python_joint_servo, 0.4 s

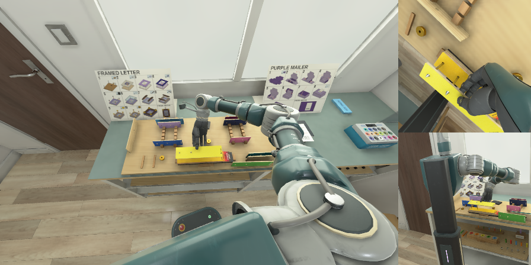R joints 59 39 -79 75 107 -94 44, 410 -107 887, -93 31 -21, 27 14 -95, 0, tips 15 40 124, 21 56 125, 4 53 125, -12 50 122, -28 52 109. Torso joints 756. Base. Head -18 56. Camera 122 -26 1465, 53 -17 -83, -31 -95 0
arm.servo_j([1.029, 0.679, -1.385, 1.314, 1.859, -1.636, 0.773])
arm.gripper.move(0.000)
arm.move_thumb(0.015, 0.040, 0.124)
arm.move_index(0.021, 0.056, 0.125)
arm.move_middle(0.004, 0.053, 0.125)
arm.move_ring(-0.012, 0.050, 0.122)
arm.move_little(-0.028, 0.052, 0.109)
torso.move(0.756)
base.move(0.000, 0.000, 0.000)
head.move(-0.319, 0.977)

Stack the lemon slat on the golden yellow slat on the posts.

arm.servo_j([1.019, 0.695, -1.389, 1.358, 1.810, -1.579, 0.788])
arm.move_thumb(0.015, 0.055, 0.118)
arm.move_index(0.020, 0.047, 0.122)
arm.move_middle(0.004, 0.050, 0.124)
arm.move_ring(-0.012, 0.049, 0.121)
arm.move_little(-0.027, 0.053, 0.109)
